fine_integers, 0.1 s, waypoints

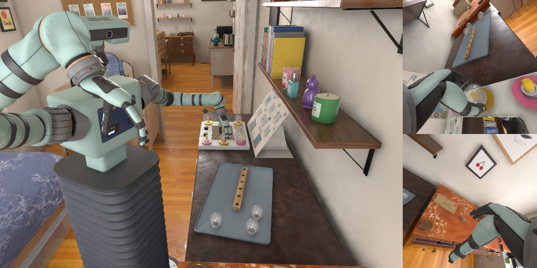R 453 -330 494, 0 0 -100, 100 0 0, 81, tips 13 -10 103, 18 89 104, 3 90 105. L 273 539 70, 0 0 -100, -83 56 0, 45, tips 16 -11 105, 17 -69 105, 2 -68 105. Base. Camera 810 -661 713, -44 79 -43, 88 48 -2
45254,-32957,49369,-22175,-22213,34,8060,1259,-1035,10330,1784,8898,10428,338,8962,10528,27331,53945,6973,14775,-27679,5,4471,1636,-1106,10458,1706,-6891,10530,249,-6784,10544,0,0,0

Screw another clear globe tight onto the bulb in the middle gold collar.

45294,-32938,49338,-22206,-22197,8,8060,1258,-1031,10331,1785,8896,10429,337,8960,10529,27330,53930,7216,14912,-27582,27,6137,1347,-237,10460,1707,-7675,10532,249,-7684,10544,21,16,-8
